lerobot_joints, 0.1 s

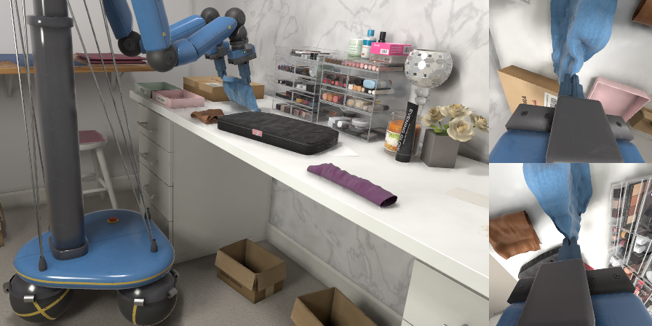R joints -10 9 111 -3 -104 -81, 522 -147 891, 28 0 -96, 96 0 28, 2. L joints -25 13 104 -8 -102 -65, 521 39 889, 28 1 -96, -96 -3 -28, 4. Torso joints 672. Base. Camera -353 -1533 1126, 51 80 -32, 85 -52 6
{"right_j1.pos": -10.3, "right_j2.pos": 8.7, "right_j3.pos": 110.6, "right_j4.pos": -2.8, "right_j5.pos": -103.6, "right_j6.pos": -80.8, "right_grip.pos": 2, "left_j1.pos": -25.3, "left_j2.pos": 13.3, "left_j3.pos": 103.9, "left_j4.pos": -7.5, "left_j5.pos": -102.4, "left_j6.pos": -65.3, "left_grip.pos": 5, "t1.pos": 671.9, "forward.pos": 0.0, "left.pos": 0.0, "turn_left.pos": 0.0}

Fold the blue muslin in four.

{"right_j1.pos": -11.0, "right_j2.pos": 8.7, "right_j3.pos": 114.0, "right_j4.pos": -3.5, "right_j5.pos": -103.9, "right_j6.pos": -80.7, "right_grip.pos": 4, "left_j1.pos": -25.2, "left_j2.pos": 12.9, "left_j3.pos": 107.8, "left_j4.pos": -8.7, "left_j5.pos": -103.2, "left_j6.pos": -66.4, "left_grip.pos": 5, "t1.pos": 671.9, "forward.pos": 0.0, "left.pos": 0.0, "turn_left.pos": 0.0}
